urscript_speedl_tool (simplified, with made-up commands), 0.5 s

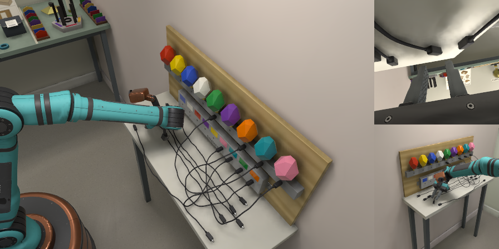R -182 898 899, -59 56 58, -71 -1 -71, 28. Camera 1761, 0 72 69, 100 0 0

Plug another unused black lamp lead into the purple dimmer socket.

speedl(in_tool([0.028, 0.001, 0.033, -0.02, 0.00, -0.01]), a=5)
rq_move(182)
